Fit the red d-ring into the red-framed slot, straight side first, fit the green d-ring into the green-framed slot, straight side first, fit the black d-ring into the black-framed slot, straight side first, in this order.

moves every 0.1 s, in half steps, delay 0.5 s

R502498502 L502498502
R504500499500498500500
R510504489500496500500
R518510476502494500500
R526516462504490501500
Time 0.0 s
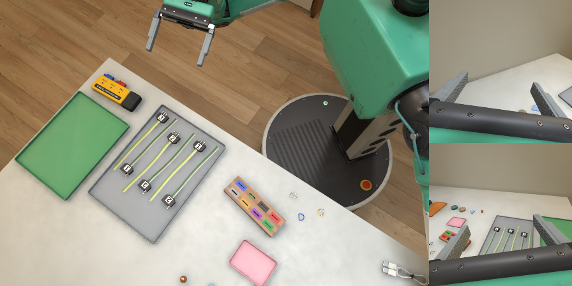C568 R467664368468530410405488529110e492730460 L542651210412529462464511593110e624720238

R535524445504482499500
R543532430506476499500
R548540422508474499500e504514446
R551544419508472499489
R553548419509470497500
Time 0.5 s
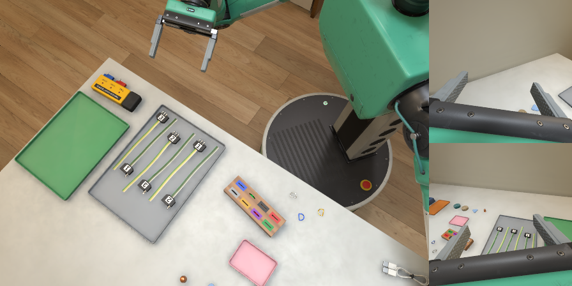C568 R471667362473532409404487524110e491730457 L542651210412530462464511593110e624720238

R551550421509470497476
R550554423509468497500
R550556425508468499487e512510445
R550558427508468499500e515510444
R549560429509468497486e514506446
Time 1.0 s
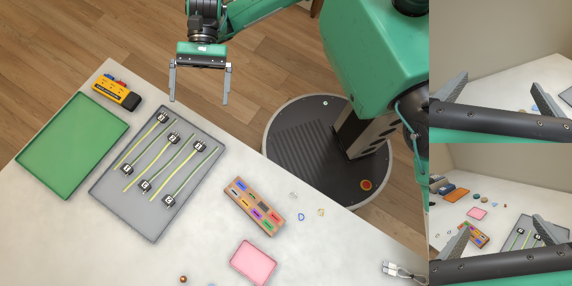C568 R483678340497539408401488499099e492733444 L542651210412530462464511593110e624720238

R547562430509468497500e514502446
R547566432508468499486e514502446
R546568436508468499500e514500446
R544570438508470499486e516500446
R543572444508472499500e520500446
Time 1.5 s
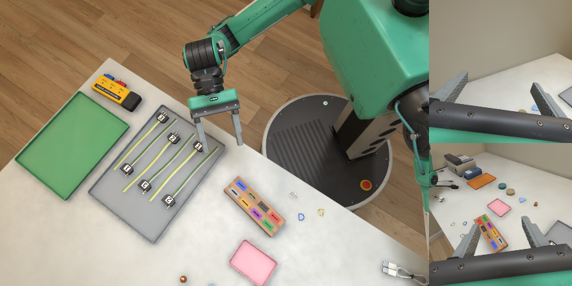C568 R497695318525547415406491468058e496735429 L542651210412530462464511593110e624720238

R542574450508474499497
R537568459506478499500
R529560470504484499500
R521546481504490501500 L501496504
R514530488502496500500
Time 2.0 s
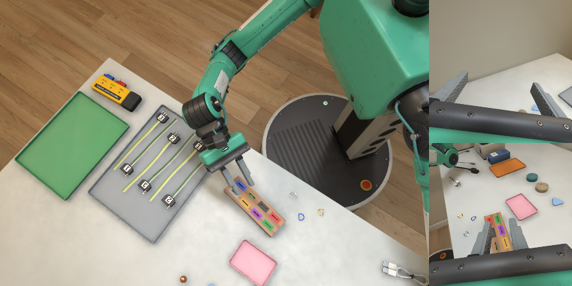C568 R510717298551553432421497439027e500736414 L542651210412530462464511593110e624720238

R507516495
hold
hold
R502498502
hold
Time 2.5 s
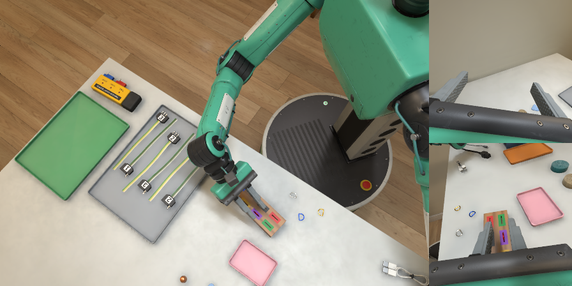C568 R516730291558555440429500430027e504737407 L542651210412530462464511593110e624720238

hold
hold
R501494504
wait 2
R502500502500500500490
R499508504
R499518506
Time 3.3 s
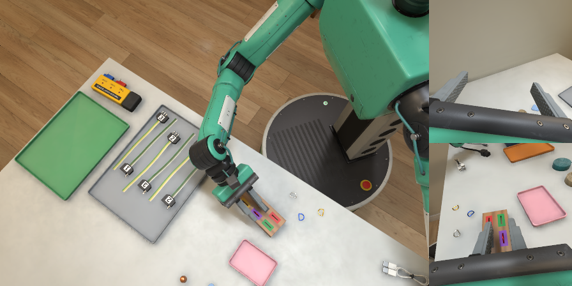C568 R516731291558555440428500430027e505737407 L542651210412530462464511593110e624720238

R499524504
R502524502
R502520502
R502514502500502500500e510510500
R502506502
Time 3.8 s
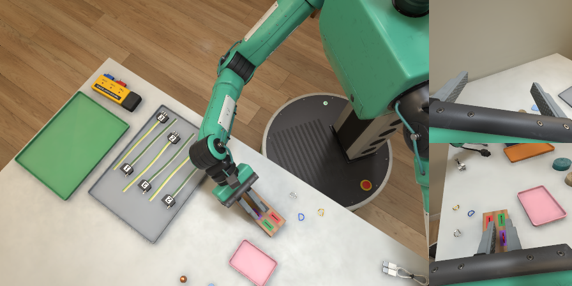C568 R516733292558555440428500430017e505738408 L542651210412530462464511593110e624720238

hold
hold
R502498502500500500483
hold
hold
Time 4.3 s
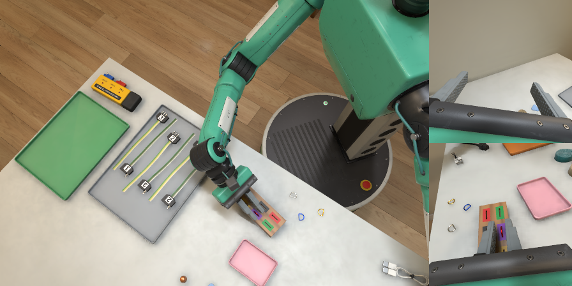C568 R516738292558555440428500431017e507740409 L542651210412530462464511593110e624720238

hold
hold
hold
R500492502
R500486502
